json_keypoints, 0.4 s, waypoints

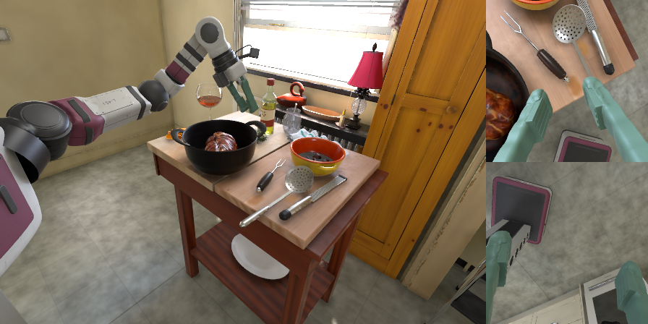R 271 -287 315, 0 0 -100, 0 -100 0, 100. L 512 430 323, 48 0 -88, 49 -83 27, 32. Camera 467 -265 559, 4 85 -52, 100 -3 3
{"right": {"points": [270.6, -286.5, 435.4, 270.7, -226.5, 315.4, 270.7, -346.5, 315.5]}, "left": {"points": [455.1, 429.9, 428.7, 525.3, 408.2, 330.3, 499.6, 451.5, 316.3]}}

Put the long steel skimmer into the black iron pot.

{"right": {"points": [270.8, -287.3, 435.1, 270.7, -227.2, 315.1, 270.7, -347.2, 315.1]}, "left": {"points": [561.3, 367.9, 307.2, 611.4, 359.3, 195.4, 576.6, 398.0, 189.1]}}
